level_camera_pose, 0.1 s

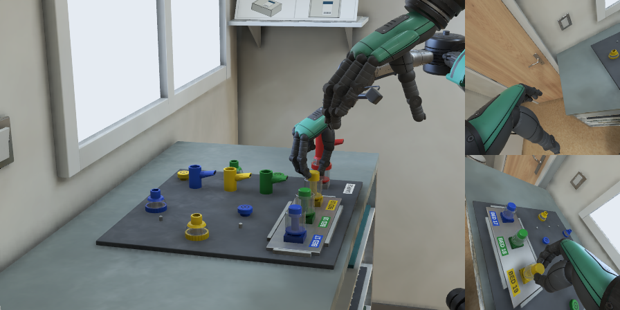R 165 461 1462, 0 100 0, -93 0 -38, 18, tips 16 31 125, 23 65 125, 6 62 126, -10 42 56, -22 42 51. L 184 217 926, 1 100 0, 99 -1 11, 96, tips 15 12 123, 21 -106 124, 4 -106 125, -13 -107 122, -28 -104 102. Base. Camera 553, 0 28 96, 100 2 0
R541615615500600500407500462018t500500500i500500500m500500500r500500500l500500500 L546554481501600500599499511096t500500500i500500500m500500500r500500500l500500500 B500500500

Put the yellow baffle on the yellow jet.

R541616616500600500407500462003t499512497i499495498m500494497r500501499
